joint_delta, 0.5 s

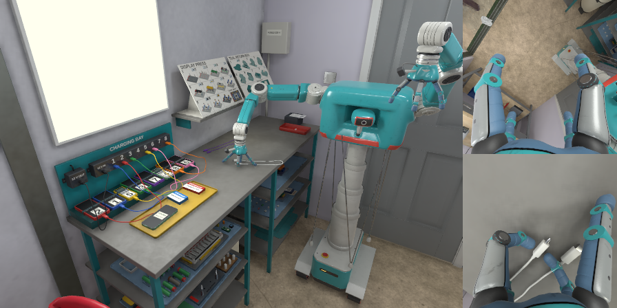R joints 60 82 -88 83 -84 58 -9, 428 -546 3, 1 -3 -100, -93 -37 0, 23, tips 0 -18 111, 95 0 110, 0 18 111, -92 0 112. L joints 127 36 -104 31 -52 113 -69, 538 218 488, 0 -1 -100, 0 -100 1, 126, tips 0 73 123, 73 0 123, 0 -73 123, -73 0 123. Torso joints 514. Base. Camera 1652 213 741, -75 -50 -42, -55 84 -2

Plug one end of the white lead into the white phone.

R495496499497498494500499t500500500i502500498m500500500r495500496 L500499500499500500499500m500500500 B500500500
